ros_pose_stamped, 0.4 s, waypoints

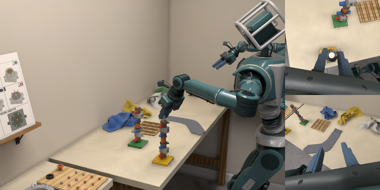R 358 -331 1147, 63 53 -57, 64 -76 -1, 43. L 391 413 1057, 47 -20 -86, -38 -93 1, 26. Base. Camera -210 1794 1605, 44 -85 -29, -89 -46 0
right_pose: {position: {x: 0.3582, y: -0.3308, z: 1.1470}, orientation: {x: -0.833, y: -0.302, z: -0.434, w: 0.162}}
right_gripper: {position: 0.0430}
left_pose: {position: {x: 0.3908, y: 0.4125, z: 1.0574}, orientation: {x: 0.946, y: -0.184, z: 0.260, w: 0.054}}
left_gripper: {position: 0.0260}
base: {forward: 0.0000, left: 0.0000, turn_left: 0.000}

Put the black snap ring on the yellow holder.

right_pose: {position: {x: 0.3581, y: -0.3309, z: 1.1467}, orientation: {x: -0.833, y: -0.302, z: -0.434, w: 0.161}}
left_pose: {position: {x: 0.3922, y: 0.4109, z: 1.0536}, orientation: {x: 0.947, y: -0.183, z: 0.259, w: 0.053}}
left_gripper: {position: 0.0232}
base: {forward: 0.0001, left: 0.0000, turn_left: 0.000}
